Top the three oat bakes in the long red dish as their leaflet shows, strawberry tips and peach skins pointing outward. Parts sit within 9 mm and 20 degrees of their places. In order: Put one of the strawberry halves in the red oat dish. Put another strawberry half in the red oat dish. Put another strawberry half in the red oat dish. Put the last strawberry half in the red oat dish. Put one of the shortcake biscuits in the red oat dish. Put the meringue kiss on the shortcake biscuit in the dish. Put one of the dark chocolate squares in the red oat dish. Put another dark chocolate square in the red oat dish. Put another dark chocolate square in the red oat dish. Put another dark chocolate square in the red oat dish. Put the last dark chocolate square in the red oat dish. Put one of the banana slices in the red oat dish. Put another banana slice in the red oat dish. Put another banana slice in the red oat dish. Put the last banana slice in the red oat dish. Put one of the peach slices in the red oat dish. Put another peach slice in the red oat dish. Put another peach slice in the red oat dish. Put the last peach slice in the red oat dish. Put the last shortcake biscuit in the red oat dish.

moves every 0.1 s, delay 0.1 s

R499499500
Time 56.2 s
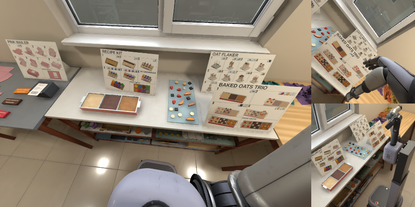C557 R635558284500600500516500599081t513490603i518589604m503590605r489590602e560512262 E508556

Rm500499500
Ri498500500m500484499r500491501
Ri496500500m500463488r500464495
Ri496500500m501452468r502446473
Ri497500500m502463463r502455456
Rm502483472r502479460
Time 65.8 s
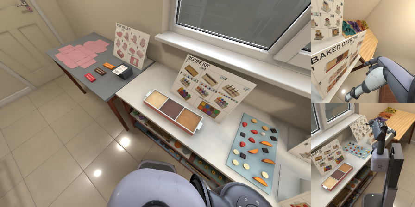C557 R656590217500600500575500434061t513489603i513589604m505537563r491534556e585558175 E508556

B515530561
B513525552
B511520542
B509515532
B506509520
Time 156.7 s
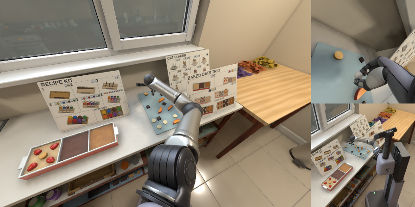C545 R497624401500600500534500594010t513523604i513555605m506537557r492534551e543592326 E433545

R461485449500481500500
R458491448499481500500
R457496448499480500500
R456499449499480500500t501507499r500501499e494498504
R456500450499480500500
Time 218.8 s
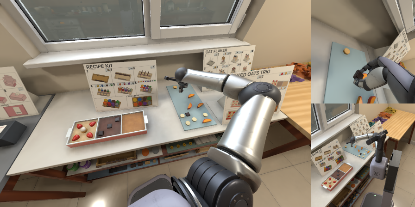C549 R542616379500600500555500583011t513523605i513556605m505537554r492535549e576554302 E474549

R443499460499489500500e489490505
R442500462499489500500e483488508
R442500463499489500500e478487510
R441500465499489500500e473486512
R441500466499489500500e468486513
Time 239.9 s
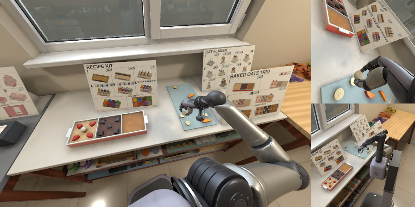C549 R538617334499600501431499572012t512523604i512558605m506537555r492534550e599595260 E474549

R430496497500491500500
R430498497500491500500
R430499497500491500500
R431500497500491501500
R431500497500492501500
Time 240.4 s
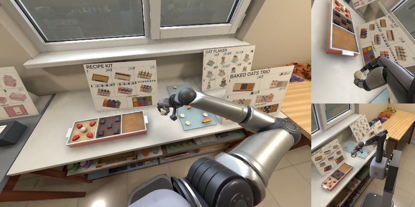C549 R508616334501600500422500562012t512523604i512558605m506537555r492535549e594575284 E474549

R431500497500492501500
R430500497501491501500
R429499497501491501500
R429499497501491501500
R429499497500491501500
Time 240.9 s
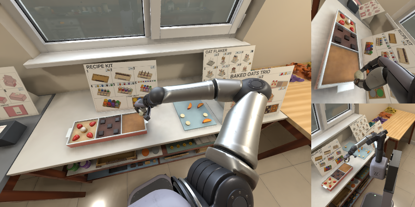C549 R478616333500600501414500551012t512523604i512558605m506537555r492535549e572553306 E474549

R430499497500491501500
R430500497500491501500e434496517
R431501497501492501500e436503513
R436506497501492501500
R444512497501493501500
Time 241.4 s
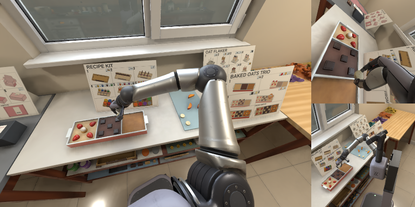C549 R448617332500600500408500540012t512523604i512558605m506537555r492535549e542548315 E474549

R460517498500495501500
R475518500500496501500
R488513501
hold
hold
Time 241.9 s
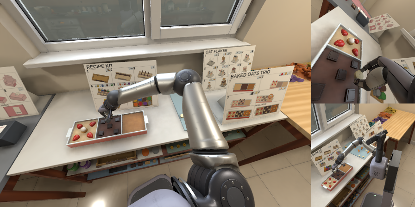C549 R434623331500600500406500533012t512523604i512558605m506537555r492535549e526553317 E474549

R500499499
hold
R500500499
R500505500
R501511501500501500500
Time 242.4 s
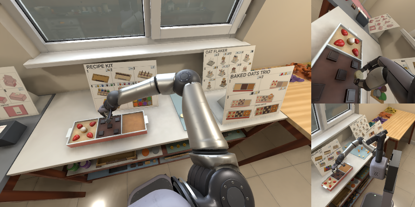C549 R434623332499600500406499533012t512523604i512558605m506537555r492535549e526553317 E474549

R501514501
R500514500
R499509499
hold
R500501499
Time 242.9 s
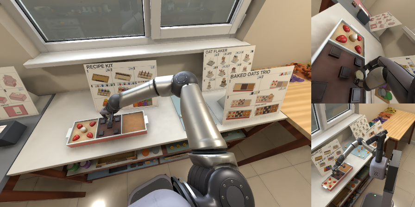C549 R434629332499600500406499534012t512523604i512558605m506537555r492535549e524555318 E474549

hold
hold
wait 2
R500499499
R501499498
hold
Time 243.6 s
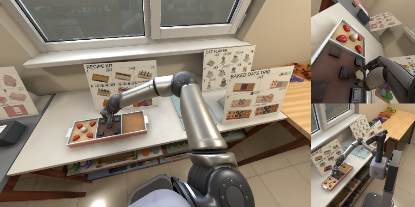C549 R434629332499600500406499534012t512523604i512558605m506537555r492535549e524555318 E474549

hold
hold
Rt500505499i501494499m500501499
Rt500502500i500498500m500500499
Rt500499500i500501500m500499500
Rt500498500i500502500m500499501
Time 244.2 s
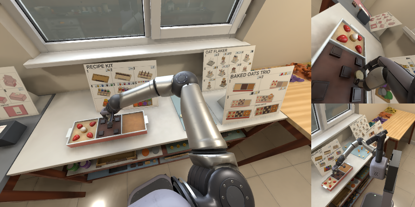C549 R434629332499600500406499534013t512523604i512559605m506537554r492535549e525555318 E474549

Rt500497500i500503500
Rt500497500i500503500
Rt500497500i500502500r500500501
Rt500497500i501500500m500500504r500499503
R499498499m500500505r500499505
R499496499m500500505
R500492500m499501504r500500504e502499500
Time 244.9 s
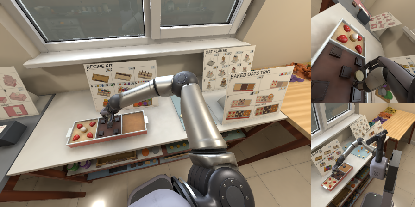C549 R434629332500600500406499534019t512518604i513562605m506536558r492534551e525555318 E474549

R502484500500501499500e505495499
R506475501500504499500e510490498
R520470506500509499500m500500501
R536472511500515500500
R551480516500520500500
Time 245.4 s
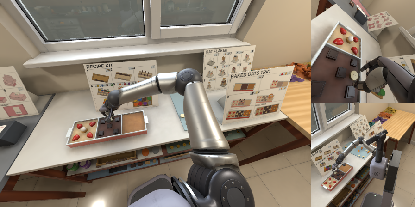C549 R436621332500600500408500538019t512517604i513562605m505537562r492534555e528551317 E474549

R558488517500523500500e549488493
R561494517500523499500e551495492
R563498516500523499500
R563499515500523499500
R563499514500524500500
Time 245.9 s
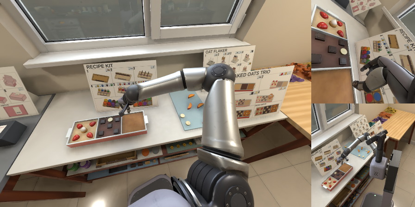C549 R461616340500600500425500566019t512517604i513562605m505537562r492534555e549546313 E474549

R563499512500524500500
R564499511500523499500e550515480
R564499509500523499500
R565499508500523499500
R565499507500524499500
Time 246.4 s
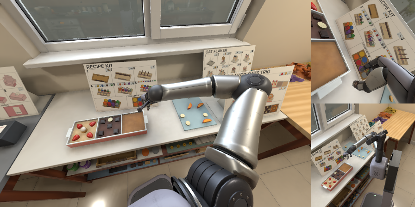C549 R490616345500600500453500588019t512517604i513562605m505537562r492534555e571551305 E474549

R565499505500524499500
R564499504500523499500
R565500502500523499500
R565500501500523499500
R565500500500524499500
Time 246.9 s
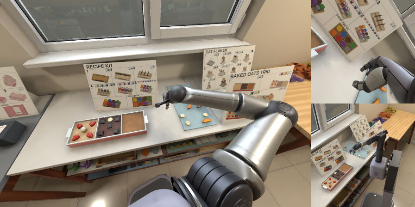C549 R518615347500600500487500599019t512517604i513562605m505537562r492534555e590566290 E474549

R565499499500524499500e516551462
R566499497500524499500e510546462
R567500495500523498500e506540463
R567501494500524498500
R566506493499524499500
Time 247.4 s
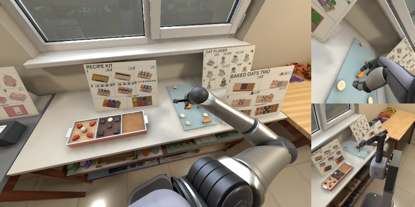C549 R547615346499600501522500597019t512517604i513562605m505537562r492534555e597590273 E474549

R564511492499523499500
R558518491499522499500
R550522492500519498500
R535524494500515499500e497513480
R520522496500510499500e497510487
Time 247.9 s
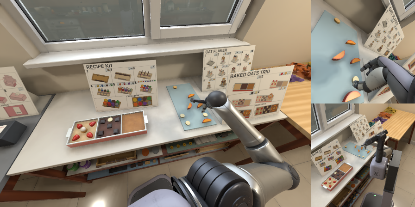C549 R574621342500600500554500584019t512517604i513562605m505537562r492534555e597600259 E474549

R508515498
R502508499500502499500
R500502500
hold
hold
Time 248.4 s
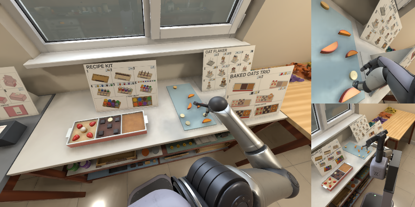C549 R579627341500600500561500579019t512517604i513562605m505537562r492534555e596603256 E474549

hold
hold
R499499501
hold
hold
R499499500
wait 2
R501506503t501497500i500503500
R503514506500501500500
R503521505
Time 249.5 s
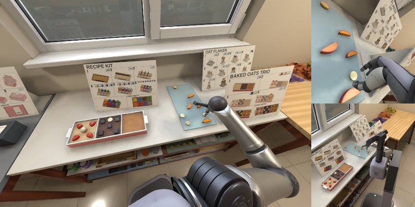C549 R579628342501600500561500579020t512517604i513562605m505537562r492534555e596603256 E474549

R501522503
R500516500t500499500
hold
hold
hold
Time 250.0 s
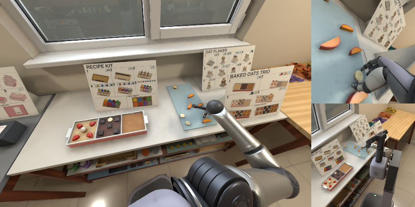C549 R580635343500600500562500579024t513514604i513565605m505537562r492534555e596603255 E474549

R499499500500499501500t500504500i500496500
Rt500505500i500495500
Rt500505500
Rt500504500i500495500
Rt500504500i500495500
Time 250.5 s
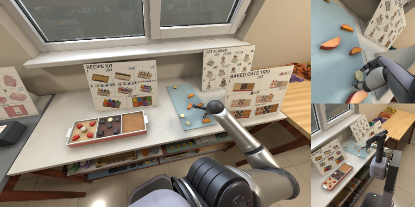C549 R580635343500600500561500579017t513519604i513560606m505537562r492534555e596603255 E474549

Rt500504500i500495500
Rt500502500
R499498500t500503499i500495499m500500499
R499488500500499499500t500507498i500492498m500500497r500500497
R496476501500498499500
R484465502500494499500t500509498i501492498m500500497e502495511
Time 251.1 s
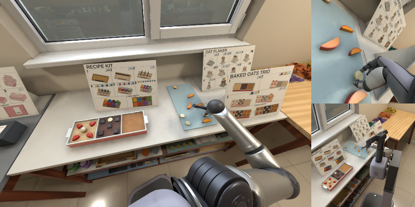C549 R580633343500600500561500580013t513521604i513556606m505537561r492534554e596603255 E474549

R470461503500489500500t500508499m500500497r500500498
R455464504500485500500r500500498
R444471504500483500500m500500497r500500498
R437480503500482500500
R434487502500481500500m500500498r500500498
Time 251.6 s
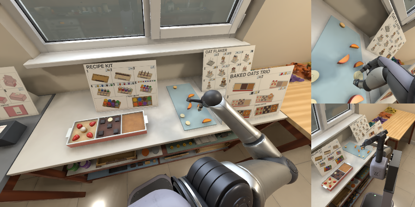C549 R564619345500600500545500589013t512521605i513556605m505537557r492534551e597598264 E474549

R433492501500481500500
R433496501500481501500
R432498499500481501500m500501499r499501499
R432499497500481501500
R432499496500481500500
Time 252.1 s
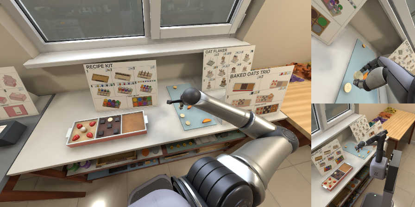C549 R535616346501600500517499598013t512521605i513556605m505537555r492535549e596581280 E474549

R433500494500481500500
R433500493500481501500
R432500492500481501500
R432500490499480501500
R432500488499480501500
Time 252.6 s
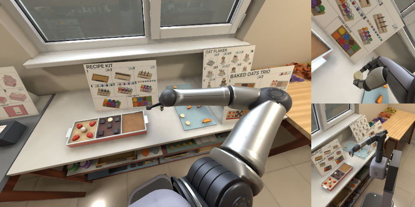C549 R506616343501600501489500599013t512521605i513556605m505538554r491535548e581556298 E474549

R432500487500480501500
R432500486500481501500
R433500485500481501500
R433500483500481501500
R434499482500480501500e449496513
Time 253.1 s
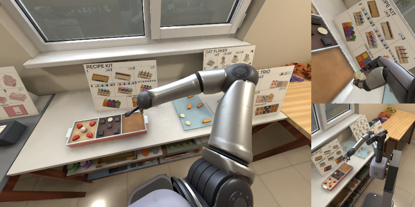C549 R477617338501600500460500592013t512521605i513556605m505538554r491535548e558544309 E474549

R434499480500480501500e449498510
R435499479500481501500e450501508
R435499478500481501500e450501504
R436500476500481501500e450505502
R438502475500481501500e451507499
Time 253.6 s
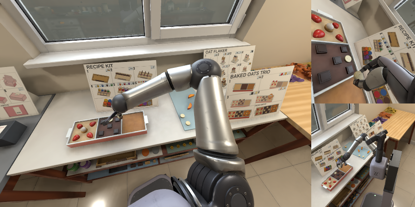C549 R448617330501600500435501576013t512521605i513556605m505538554r491535548e535543314 E474549

R443507476500482501500e455511499
R451512479500484501500e460514498
R465517485500488501500
R479518490500492501500
R491512495
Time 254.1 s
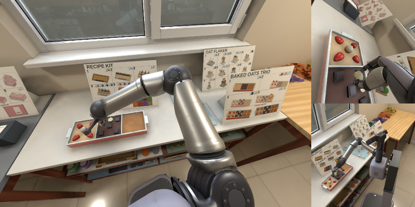C549 R427622321501600500419501559013t512521605i513556605m505538554r491535548e516547314 E474549

R497506498
hold
hold
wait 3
R501499499
hold
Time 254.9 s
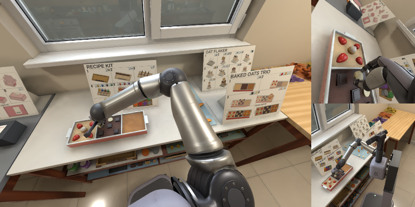C549 R425624321500600500418500557013t512521605i513556605m505538554r491535548e513549314 E474549

hold
hold
hold
R499504498
R499509497501499500500
R499512497
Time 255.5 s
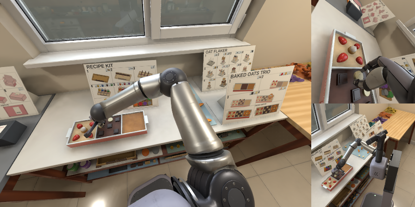C549 R425625320500600500418500557013t512521605i513556605m505538554r491535548e513549314 E474549

R500512498
R500508499
hold
hold
hold
